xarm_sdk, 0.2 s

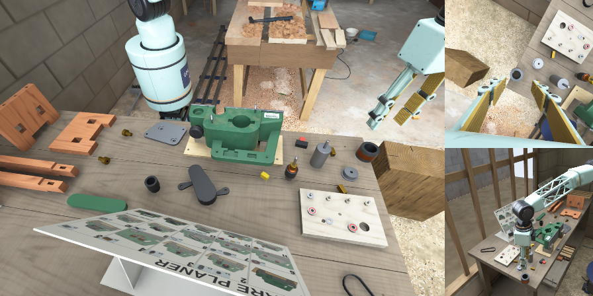R 902 -520 170, 0 0 -100, -94 -34 0, 73. Camera 535 -1018 582, -13 62 -77, 99 16 -4
arm.set_servo_cartesian([902.0, -520.3, 169.6, -180.0, 0.1, -70.1])
arm.set_gripper_position(351)

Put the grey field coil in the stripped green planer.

arm.set_servo_cartesian([902.0, -520.3, 148.6, -180.0, 0.2, -70.1])
